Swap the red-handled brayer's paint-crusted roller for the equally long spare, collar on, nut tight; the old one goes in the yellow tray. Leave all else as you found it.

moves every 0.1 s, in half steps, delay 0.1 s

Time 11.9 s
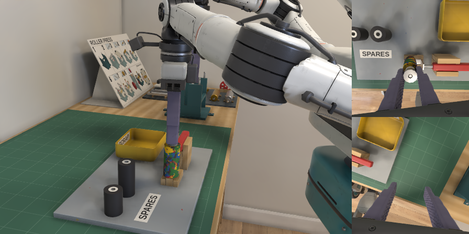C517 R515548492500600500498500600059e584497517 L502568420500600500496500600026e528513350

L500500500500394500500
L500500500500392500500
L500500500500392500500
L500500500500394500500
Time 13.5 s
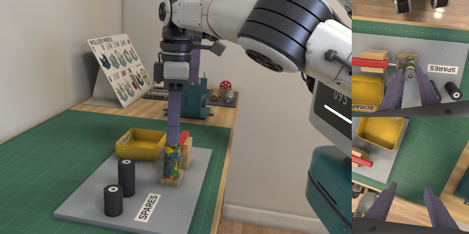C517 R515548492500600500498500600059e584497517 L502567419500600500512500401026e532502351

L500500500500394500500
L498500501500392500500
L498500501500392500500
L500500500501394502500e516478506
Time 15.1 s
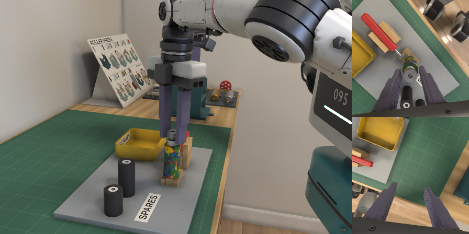C517 R515548492500600500498500600059e584497517 L502567420500600500562500422038e534500352

L500502500500608500500
L500502500500608500500
L500500500501606502500
L500500500501606502500
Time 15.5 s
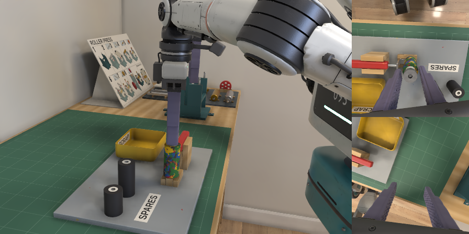C517 R515548492500600500498500600059e584497517 L502567420500600500486500401038e532504351

L500500500500606500500
L500500500500606500500
L500500500500608500500
L499500498500608500500e496506501
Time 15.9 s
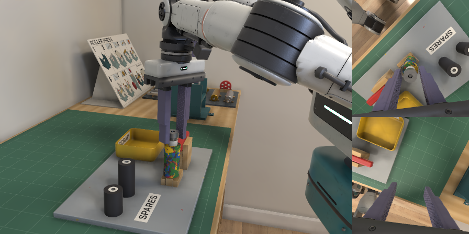C517 R515549492500600500498500600059e584497517 L502567420500600500420500441038e530507350

L500500500500606500500
L500500500500606500500
L500500500500606500500
L500500500500606500500
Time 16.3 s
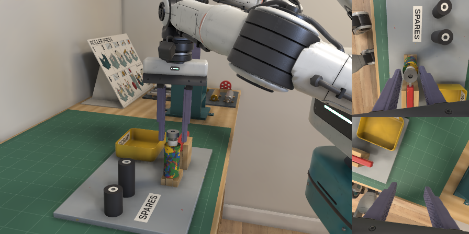C517 R515548492500600500498500600059e584497517 L502567420500600500401500517038e529509350

L500502500498608501500
L500500500498608501500
L500500500500606500500
L500500500500606500500
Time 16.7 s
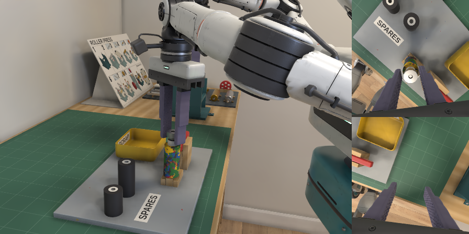C517 R515549492500600500498500600059e584497517 L502567419500600499444500583038e528512350

L500500500500606500500
L502500501500608500500
L500500500500600500500
L499500498500562500500
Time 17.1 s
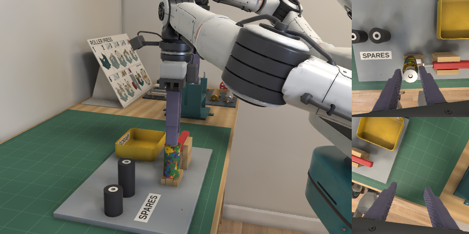C517 R515548492500600500498500600059e584497517 L502567420500600500521500598038e528514350

L500500500500522500500
hold
L500500500500500500478
hold
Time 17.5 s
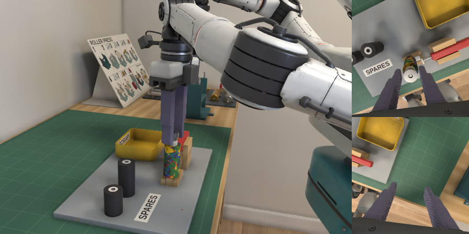C517 R515548492500600500498500600059e584497517 L502567419500600500548500588038e528514350

hold
hold
hold
hold
hold
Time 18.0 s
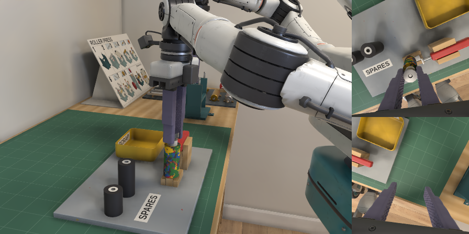C517 R515548492500600500499500600059e584497517 L502567420500600500547500588026e528514350

hold
L500500500500454500500
L500500500500410500500
L500500500500394500500
L500500500500394500500
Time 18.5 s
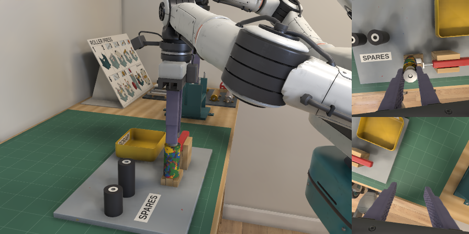C517 R515548492500600500498500600059e584497517 L502567420500600500506500600026e528514350

L500500500500394500500
L500500500500392500500e504484501
L500500500500392500500
L500500500500394500500
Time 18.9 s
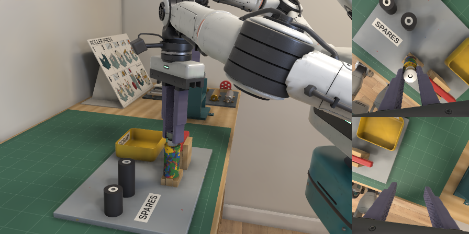C517 R515548492500600500498500600059e584497517 L502567420500600500432500574026e529511350

L499500498500394500500
L499500498500392500500
L500500500500392500500
L500500500500394500500
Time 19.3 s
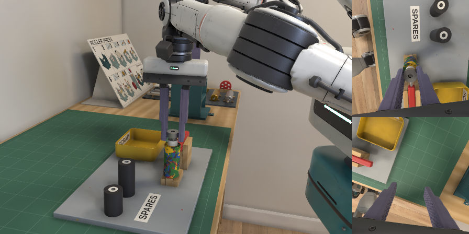C517 R515549492500600500498500600059e584497517 L502567420500600500400500502026e529509350

L500500500500394500500
L500500500500392500500
L500500500500392500500
L500500500500394500500
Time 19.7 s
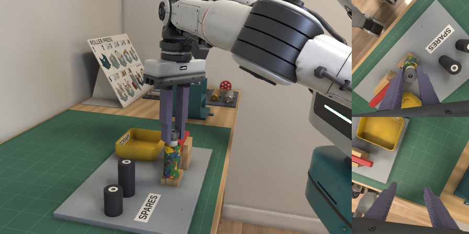C517 R515548492500600500498500600059e584497517 L502567420500600500429500429026e530507350

L500500500500394500500
L500500500500392500500e511480501
L500500500500392500500
L500500500500394500500
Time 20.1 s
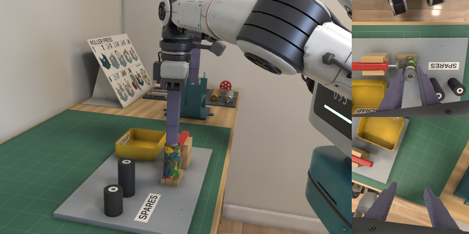C517 R515548492500600500498500600059e584497517 L502567420500600500502500400026e532503351

L500500500500394500500
L500500500500394500500
L500500500500394500500
L500500500500392500500
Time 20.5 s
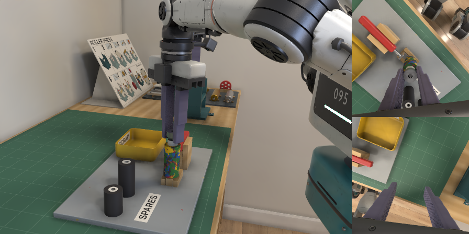C517 R515548492500600500498500600059e584497517 L502567420500600500573500432026e534500351

L500500500500392500500
L500500500500400500512
L500500500500438500500
L500500500500478500500
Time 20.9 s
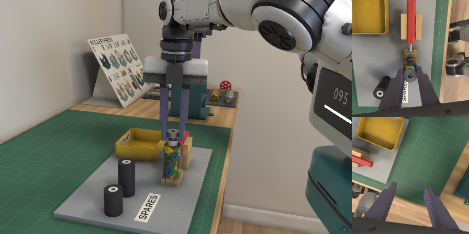C517 R515548492500600500498500600059e584497517 L502567419500600500600500500026e536496353

hold
L500500500500508500500
L500500500500546500500
L500500500500586500500
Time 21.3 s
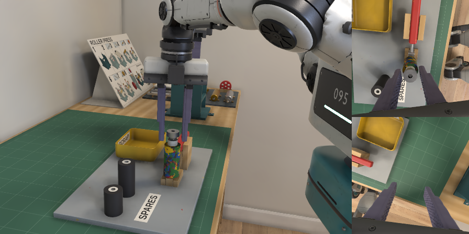C517 R515548492500600500498500600059e584497517 L502567420500600500600500497038e536496353

L498500501500604500500
L498500501500606500500
L500500500500606500500
L500500500501606502500
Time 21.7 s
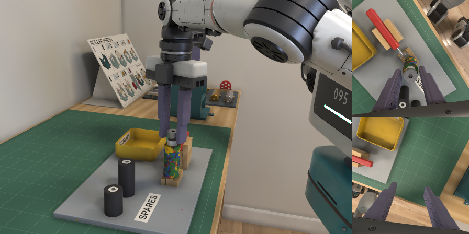C517 R515548492500600500498500600059e584497517 L502567420500600500570500428038e534500352

L500500500501606502500e495508495
L500500500500608500500
L500500500500608500500
L500500500500606500500
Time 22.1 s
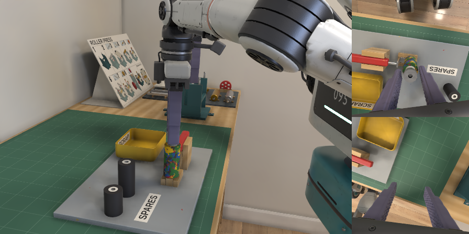C517 R515549492500600500499500600059e584497517 L502567420500600500497500400038e532502351

L500500500500606500500
L500500500500606500500
L500500500500606500500
L500502500500608500500
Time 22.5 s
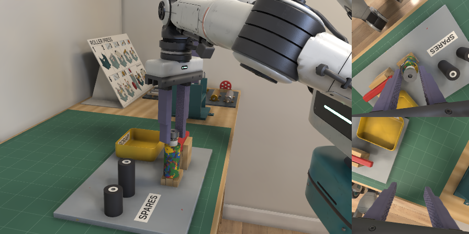C517 R515548492500600500498500600059e584497517 L502567420500600500426500433038e531506350

L500500500500608500500
L500500500500606500500
L500500500500606500500
L500500500500606500500
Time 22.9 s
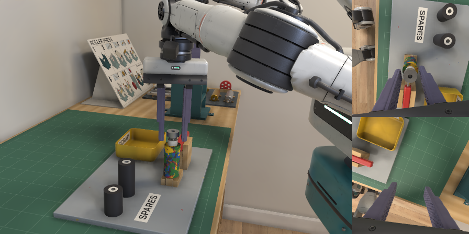C517 R515548492500600500498500600059e584497517 L502567420500600500400500507038e529509350

L500500500500606500500
L502500499500608500500
L500500500500608500500
L500500500500606500500
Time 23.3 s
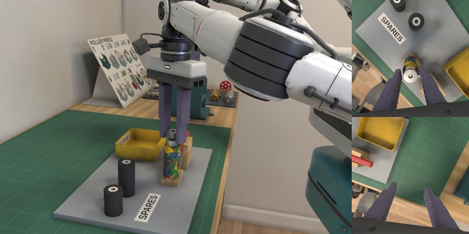C517 R515548492500600500498500600059e584497517 L502567420500600500436500577038e528512350

L500502500500606500500
L500500500500608500500
L500500500501608502500
L500500500501598502500
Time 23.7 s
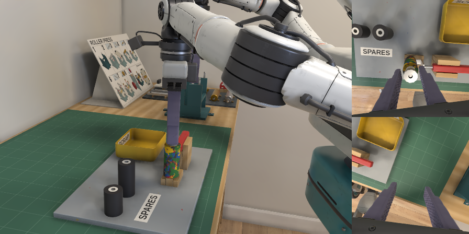C517 R515548492500600500498500600059e584497517 L502567420500600500511500599038e528514351

L500500500500562500500
hold
hold
L500500500498500501478
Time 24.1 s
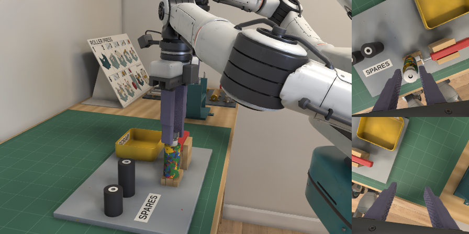C517 R515548492500600500498500600059e584497517 L502567420500600500547500588038e528515350

hold
hold
hold
hold
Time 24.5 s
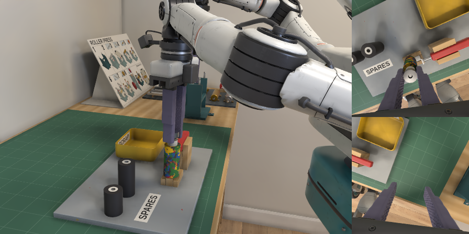C517 R515548492500600500498500600059e584497517 L502567420500600499547501588026e528515351

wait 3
L500500500500454500500
L500500500500410500500e505486495
L500500500502394499500
L500500500502394499500
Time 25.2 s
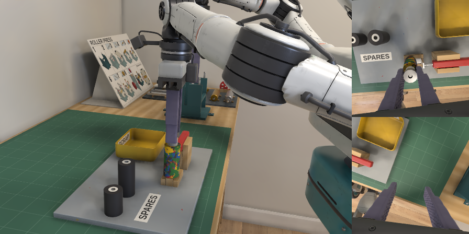C517 R515548492500600500498500600059e584497517 L502567420500600500506500600026e528513351

L500500500500394500500
L500500500500394500500
L500500500500392500500
L500500500500392500500
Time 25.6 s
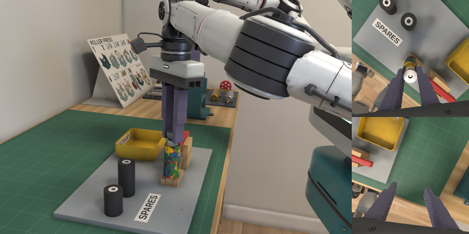C517 R515548492500600500498500600059e584497517 L502567420500600500433500574026e529511351

L500500500500392500500
L500500500500394500500
L500500500500394500500
L500500500500392500500
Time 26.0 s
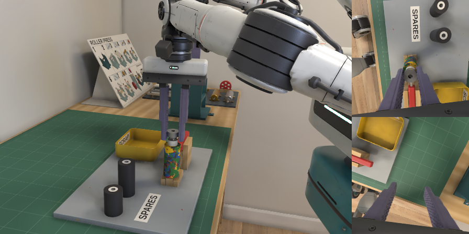C517 R515548492500600500498500600059e584497517 L502567420501600500400501503026e529509351

L500500500501392502500
L500500500500394500500
L498500501500394500500
L498500501500392500500
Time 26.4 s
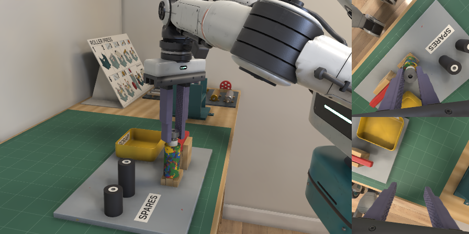C517 R515548492500600500498500600059e584497517 L502567420501600500429501430026e530507350

L500500500500392500500
L500500500500394500500e511478501
L500500500500394500500
L500500500500392500500
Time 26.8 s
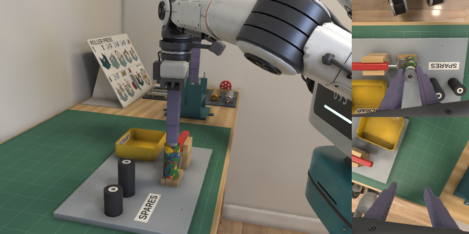C517 R515548492500600500498500600059e584497517 L502567420500600500502500400026e532503351

L500500500500392500500
L500500500500394500500
L500500500500394500500
L500500500500394500500
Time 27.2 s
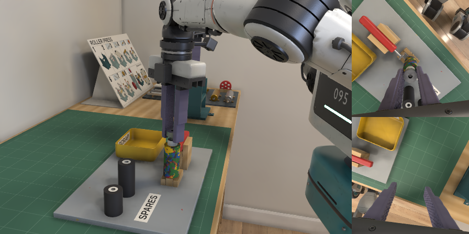C517 R515548492500600500498500600059e584497517 L502567420500600500573500432026e534500351

L500500500500394500500
L500500500500400500512
L500500500500436500500
hold
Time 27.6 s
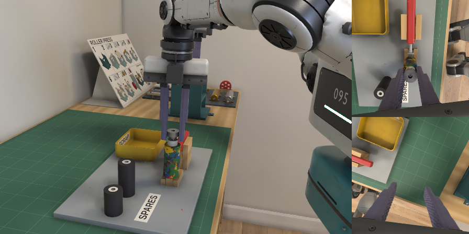C517 R515548492500600500498500600059e584497517 L502567420499600500600501499026e536496353

hold
hold
hold
L500500500500508500500
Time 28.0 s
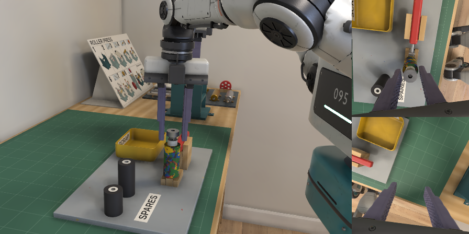C517 R515548492500600500498500600059e584497517 L502567420499600500600501503038e537496353

L500500500500544500500
L500500500500582500500
L500500500500600500500
L499500498500604500500
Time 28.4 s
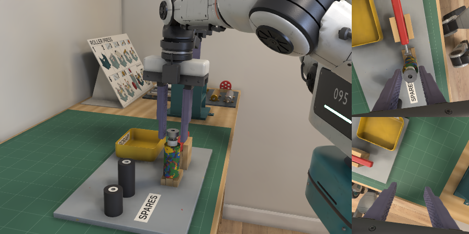C517 R515548492500600500498500600059e584497517 L502567420500600500593500463038e535497352

L499500498500604500500
L500500500500604500500
L501500502500604500500
L499500502500604500500
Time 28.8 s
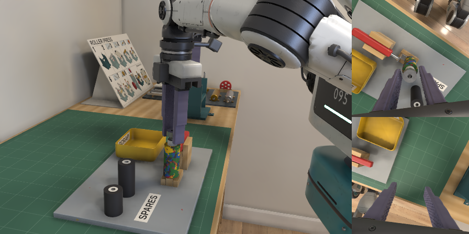C517 R515548492500600500498500600059e584497517 L502567420500600500539500408038e533501351

L500500500500604500500
L500500500501604502500
L499500498501604502500
L500500500500604500500
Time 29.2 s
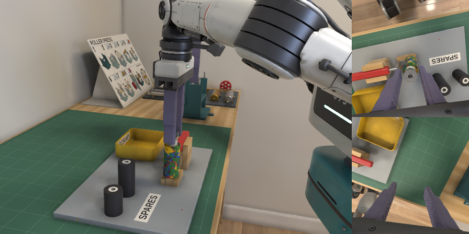C517 R515548492500600500498500600059e584497517 L502567420500600500462500407038e531505350

L500502500500604500500
L500502500500604500500
L500500500500604500500
L500500500500604500500
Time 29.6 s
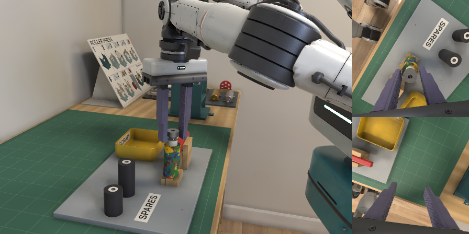C517 R515548492500600500498500600059e584497517 L502567420500600501408501461038e530508350

L500500500500604500500
L500500500500604500500
L500500500500604500500e501502502
L500500500500604500500
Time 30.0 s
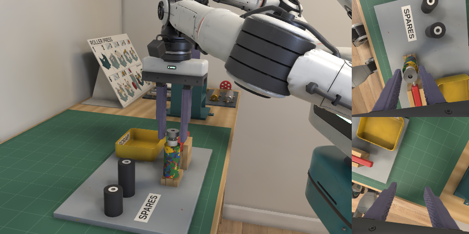C517 R515549492500600500498500600059e584497517 L502567420501600500407501537038e529511350

L500500500501604502500
L500500500501604502500
L500500500500604500500
L500500500498596501500
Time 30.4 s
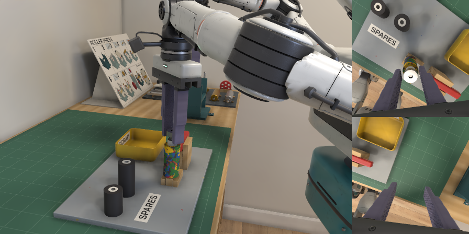C517 R515548492500600500498500600059e584497517 L502567420500600500461500592038e528512350

L500500500498560501500
L502500499500522500500
hold
L500500500500500500478
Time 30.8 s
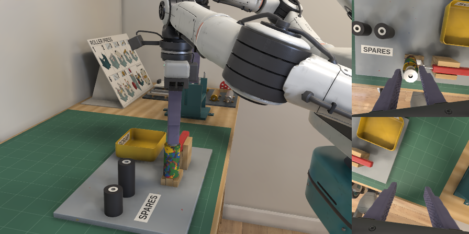C517 R515548492500600500498500600059e584497517 L502567419500600500497500600038e528513350

hold
hold
hold
hold
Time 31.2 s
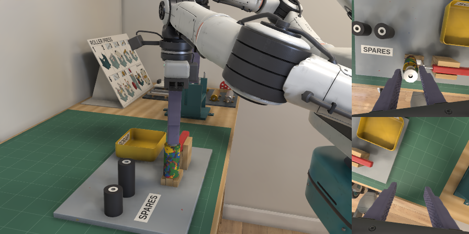C517 R515548492500600500498500600059e584497517 L502567419500600500497500600032e528513350

hold
hold
hold
L500500500500456500500
L500500500500412500500
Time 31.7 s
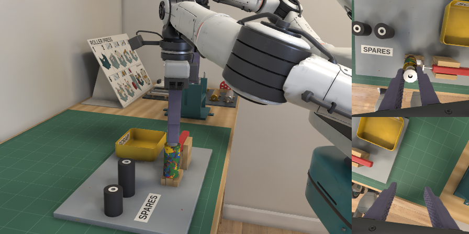C517 R515548492500600500498500600059e584497517 L502567420500600500493500600026e528513351

L500500500500396500500
L500500500500396500500
L500500500500396500500
L500500500500396500500
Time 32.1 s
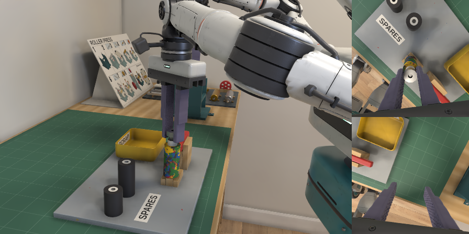C517 R515548492500600500498500600059e584497517 L502567420500600500425500566026e529511351

L500500500500396500500
L499500498500396500500
L499500498500396500500
L500500500500396500500
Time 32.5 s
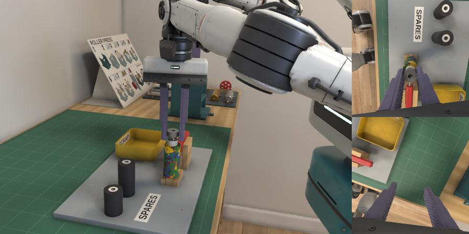C517 R515549492500600500498500600059e584497517 L502567420500600500400500494026e529509350

L500500500500396500500
L500500500500396500500e508480500
L500500500500396500500
L500500500500396500500
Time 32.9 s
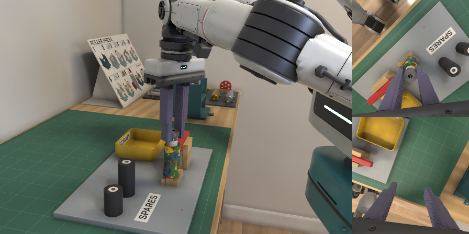C517 R515548492500600500498500600059e584497517 L502567420500600500433500426026e530506350

L500500500500396500500
L500500500500396500500
L500500500500396500500
L500500500500396500500
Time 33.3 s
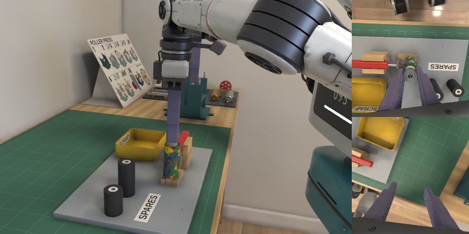C517 R515548492500600500498500600059e584497517 L502567420500600500505500400026e532503351

L500500500500396500500
L500500500500394500500
L500498500500394500500
L500498500500396500500
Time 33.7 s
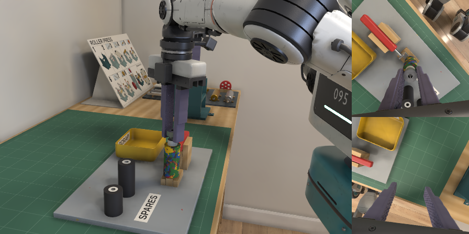C517 R515548492500600500498500600059e584497517 L502567420500600500575500434026e534500351

L500496500500396500500
L500494500500404500500
L500494500500440500500
L500494500500478500500
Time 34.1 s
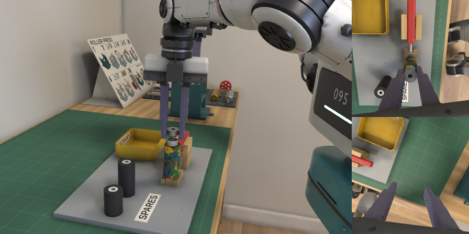C517 R515548492500600500499500600059e584497517 L502566420500600500600500499026e536497353

hold
L500498500
L500498500
hold
L500498500
L500488500
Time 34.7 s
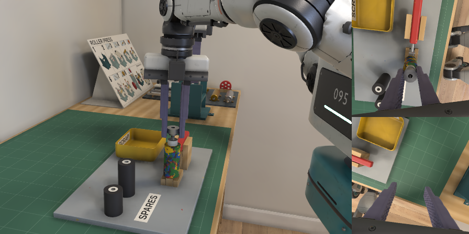C517 R515548492500600500498500600059e584497517 L502565420500600500600500503026e537496353

L500480500
L500486500
hold
hold
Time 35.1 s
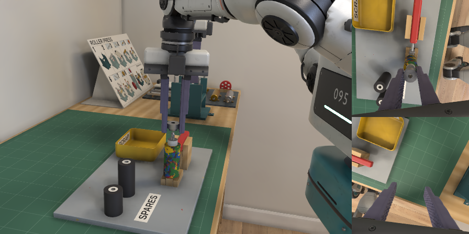C517 R515548492500600500498500600059e584497517 L502562420499600500600501503026e537495353

R500500500500500500484 L501480498
L499462488
L492460458
L488468427
